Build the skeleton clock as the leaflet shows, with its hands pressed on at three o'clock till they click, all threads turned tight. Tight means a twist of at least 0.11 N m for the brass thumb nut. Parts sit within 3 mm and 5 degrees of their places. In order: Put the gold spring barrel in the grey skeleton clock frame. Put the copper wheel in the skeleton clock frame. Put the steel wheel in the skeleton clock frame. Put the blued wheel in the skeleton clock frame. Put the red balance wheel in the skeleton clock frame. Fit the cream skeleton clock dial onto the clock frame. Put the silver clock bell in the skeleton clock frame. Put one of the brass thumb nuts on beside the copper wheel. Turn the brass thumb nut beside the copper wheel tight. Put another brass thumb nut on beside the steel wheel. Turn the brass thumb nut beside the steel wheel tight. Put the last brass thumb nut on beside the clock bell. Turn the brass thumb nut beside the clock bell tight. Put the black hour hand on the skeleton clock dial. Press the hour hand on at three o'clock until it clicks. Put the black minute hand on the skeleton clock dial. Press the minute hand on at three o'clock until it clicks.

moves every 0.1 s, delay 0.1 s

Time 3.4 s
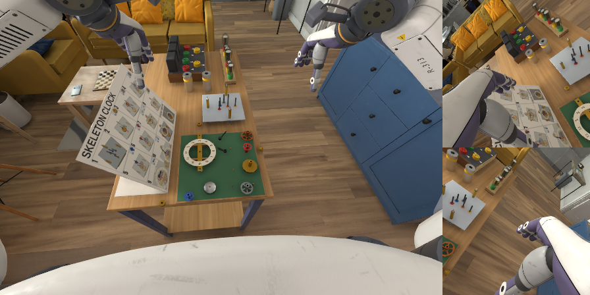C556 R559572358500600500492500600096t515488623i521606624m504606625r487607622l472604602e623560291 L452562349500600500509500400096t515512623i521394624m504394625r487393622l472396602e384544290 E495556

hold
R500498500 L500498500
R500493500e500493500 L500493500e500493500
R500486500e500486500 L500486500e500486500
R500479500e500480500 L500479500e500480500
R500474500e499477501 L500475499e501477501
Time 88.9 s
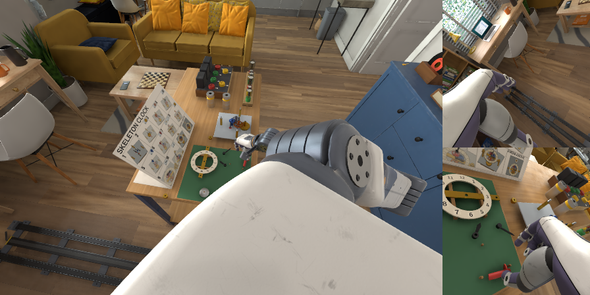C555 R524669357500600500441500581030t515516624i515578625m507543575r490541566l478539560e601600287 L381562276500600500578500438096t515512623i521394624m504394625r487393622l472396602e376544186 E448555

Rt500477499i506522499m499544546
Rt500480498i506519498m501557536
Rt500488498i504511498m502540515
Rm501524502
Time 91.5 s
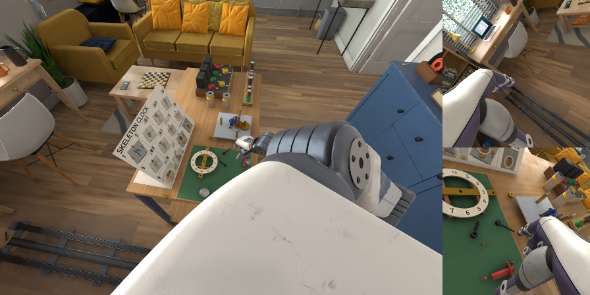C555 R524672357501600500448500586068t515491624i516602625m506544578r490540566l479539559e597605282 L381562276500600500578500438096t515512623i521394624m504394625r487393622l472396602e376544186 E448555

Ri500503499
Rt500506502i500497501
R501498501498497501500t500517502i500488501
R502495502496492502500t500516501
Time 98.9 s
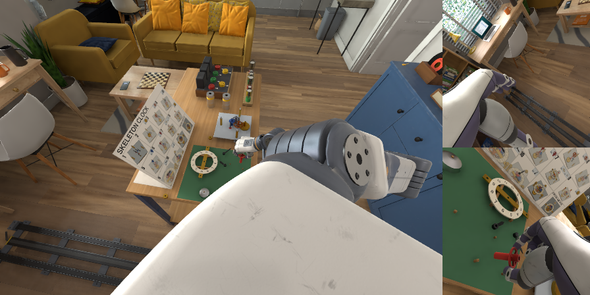C555 R524674356502598521403497526019t515523624i515569626m506544570r490541562l479540556e603594293 L381563276500600500578500438096t515512623i521394624m504394625r487393622l472396602e376544186 E448555

R499509497517499496500
R499509497516499496500
R499510498514499497500
R499511498512499497500
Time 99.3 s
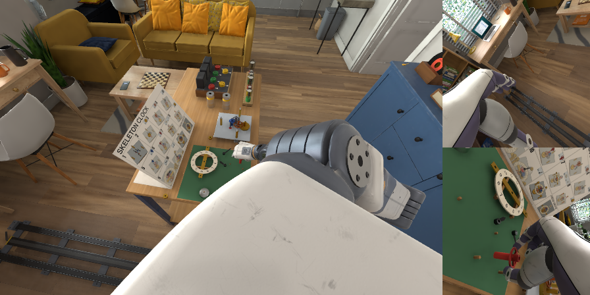C555 R524677356507590542403497524019t515523624i515569626m506544570r490541562l479540556e598604279 L381563276500600500578500438096t515512623i521394624m504394625r487393622l472396602e376544186 E448555

R500511499
R500509500503500499500
R501506501
hold
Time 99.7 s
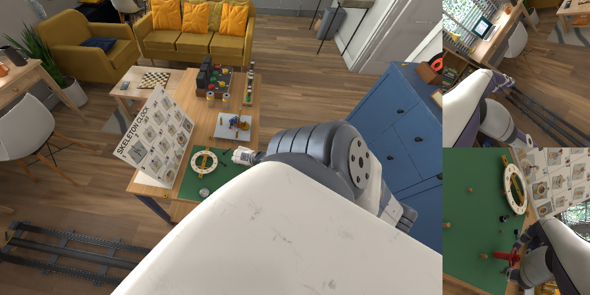C555 R524681356509585552403497523019t515523624i515569626m506544570r490541562l479540556e594608272 L381563276500600500578500438096t515512623i521394624m504394625r487393622l472396602e376544186 E448555

hold
Rm500500499r500500499l500500499
Rt500502500i500498500
Rt500501500i500499500
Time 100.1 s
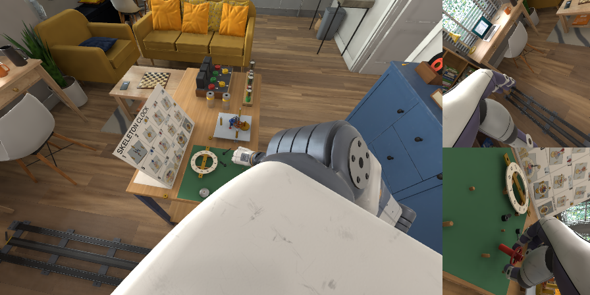C555 R524682356510585552403497523013t515526624i515566625m506543569r490541562l479540556e594609272 L381563276500600500578500438096t515512623i521394624m504394625r487393622l472396602e376544186 E448555

R500499500t500499500i500501500m500500501r500500501l500500501
Rt500497500i500503500
Rt500495500i500505500
Rt500491500i500510500m500500501r500500501
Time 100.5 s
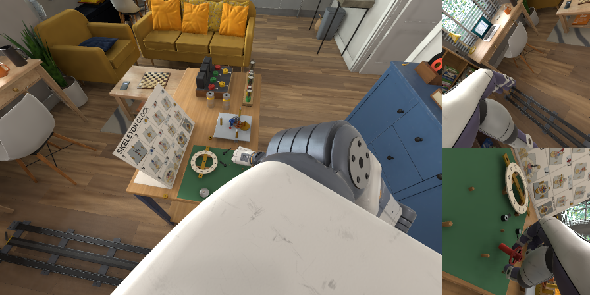C555 R524682356509585552403497523015t515525624i515567625m506543570r490541562l478540556e594608272 L381563276500600500578500438096t515512623i521394624m504394625r487393622l472396602e376544186 E448555

Rm500500502r500500502l500500501
Rt500495500m500500503l501499502
Ri500502500m500500503r500500502l501499502
Rr500500502
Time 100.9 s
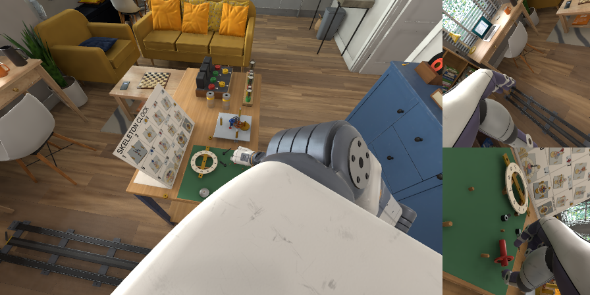C555 R524682356510585552403497523028t515517624i515577625m506543572r490541564l478540558e594608272 L381563276500600500578500438096t515512623i521394624m504394625r487393622l472396602e376544186 E448555

Rt500499500l500500501
Rm500500501
R500499500
R500493500
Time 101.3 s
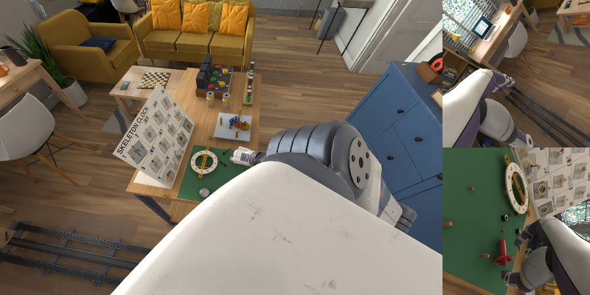C555 R524682356510585552403497523029t515516624i515577625m506543574r490541566l479539559e594608272 L381563276500600500578500438096t515512623i521394624m504394625r487393622l472396602e376544186 E448555

R500483500499500500500
R500480500496500501500
R500485501491500502500
R500490502486500503500
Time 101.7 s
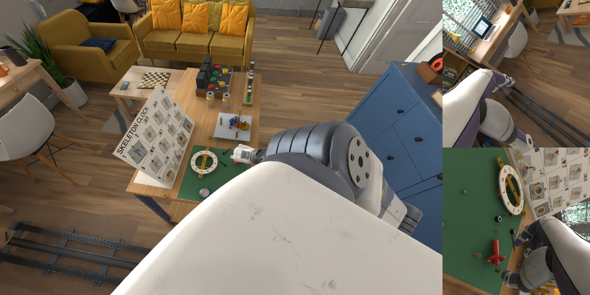C555 R524676356509586550403497523029t515516624i515577625m506543574r490541566l479539559e596606273 L381563276500600500578500438096t515512623i521394624m504394625r487393622l472396602e376544186 E448555

R501492503484500503500
R501493503484500503500
R501494503485500503500e509478535
R500493503485500503500
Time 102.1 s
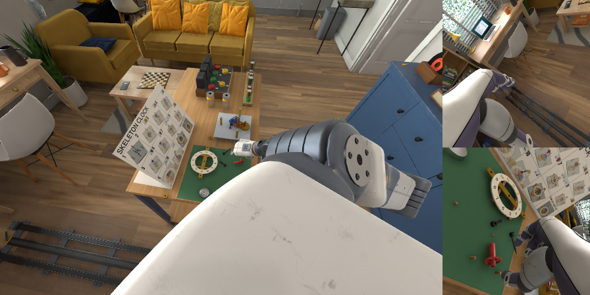C555 R524673356506594532403498524030t515516624i515577625m506543574r490541566l479539559e602597287 L381563276500600500578500438096t515512623i521394624m504394625r487393622l472396602e376544186 E448555

R500492502484500503500
R501493503484500502500e501483528
R502494504484500503500e497495517
R501496503488500503500e496503508
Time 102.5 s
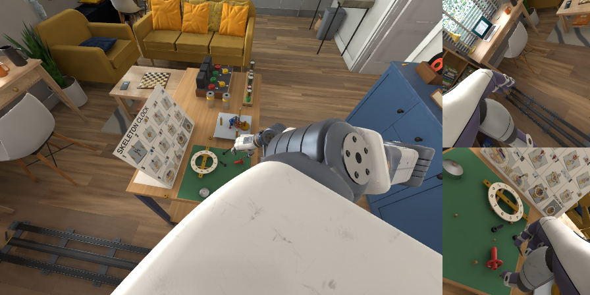C555 R524670356502599511403499524030t515516624i515577625m506543574r490541566l479539559e604589300 L381563276500600500578500438096t515512623i521394624m504394625r487393622l472396602e376544186 E448555

R500497501494500502500e497504503
hold
hold
hold
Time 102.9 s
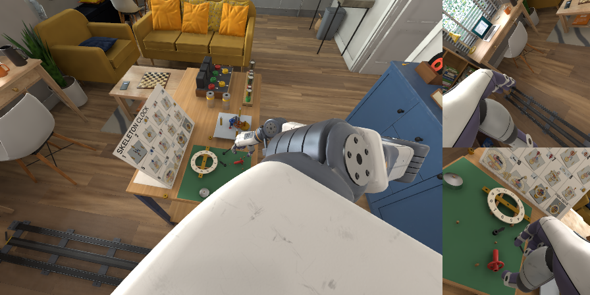C555 R524669357499600500403499524030t515516624i515577625m506543574r490541566l479539559e603589302 L381563276500600500578500438096t515512623i521394624m504394625r487393622l472396602e376544186 E448555

Ri500501500
Rt500497501i500505501m500500504
Rt500489502i503514502m499504522
Rt500479500i505522500m498525542
Rt500477498i506520498m500549543
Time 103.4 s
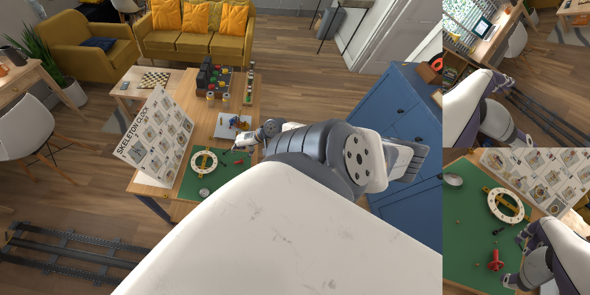C555 R524669357499600500403499524043t515508626i517588627m506544590r490541566l479539559e603590302 L381563276500600500578500438096t515512623i521394624m504394625r487393622l472396602e376544186 E448555

Rt500483497i506514497m501556525
Rt500492498m502535507
Rm501518500
hold
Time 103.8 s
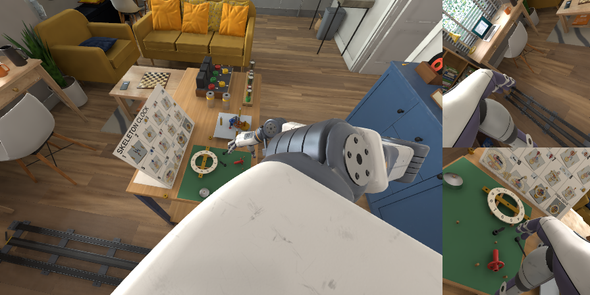C555 R524669357499600500403499524096t515488623i524606624m506601625r490541566l479539559e603590302 L381563276500600500578500438096t515512623i521394624m504394625r487393622l472396602e376544186 E448555

R500501500500501500500t500505501i500492501m500492500
R500507500500505499500t500516501i500484501m500488500
R500512500499509499500t500515501i500485501m500488500
R500510500t500512500i500488500m500488500
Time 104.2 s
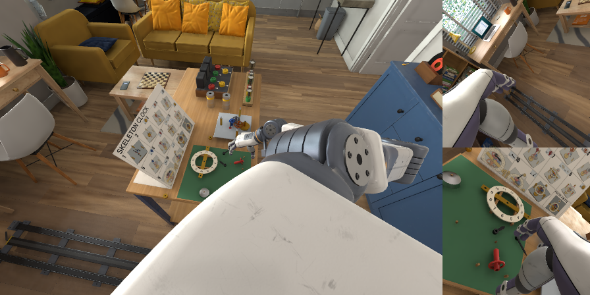C555 R524671357500600500404500528081t515499625i524593625m506595625r490541566l479539559e603590302 L381563276500600500578500438096t515512623i521394624m504394625r487393622l472396602e376544186 E448555

R500505500500503500500t500512500i500487500m500488500
Rt500512500i500489500m500488500
Rt500504500i500499500m500499500
Rt500504500i499500500m500499500r500500498l500500498
